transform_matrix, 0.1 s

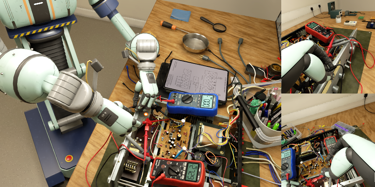R 713 93 313, -32 59 -74, 94 28 -19, 12, tips 15 28 124, 15 65 125, 6 43 74, -10 40 66. L 577 189 149, 6 -43 -90, -100 -4 -4, 8, tips 15 -34 124, 24 -56 126, 6 -58 125, -10 -40 66. Camera 1066 -112 879, -55 35 -75, 49 87 5
right matrix: -0.098 0.941 -0.323 0.713 0.760 0.280 0.586 0.093 0.642 -0.188 -0.743 0.313; gripper: 0.012; thumb: 0.015 0.028 0.124; index: 0.015 0.065 0.125; middle: 0.006 0.043 0.074; ring: -0.010 0.040 0.066
left matrix: 0.016 -0.998 0.056 0.577 -0.904 -0.038 -0.425 0.189 0.427 -0.043 -0.903 0.149; gripper: 0.008; thumb: 0.015 -0.034 0.124; index: 0.024 -0.056 0.126; middle: 0.006 -0.058 0.125; ring: -0.010 -0.040 0.066

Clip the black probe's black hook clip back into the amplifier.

right matrix: -0.098 0.941 -0.323 0.714 0.760 0.280 0.586 0.093 0.642 -0.188 -0.743 0.313; gripper: 0.011; thumb: 0.015 0.027 0.124
left matrix: 0.016 -0.998 0.054 0.577 -0.904 -0.038 -0.425 0.188 0.427 -0.042 -0.903 0.148; gripper: 0.004; thumb: 0.015 -0.036 0.125; index: 0.024 -0.050 0.126; middle: 0.006 -0.059 0.125
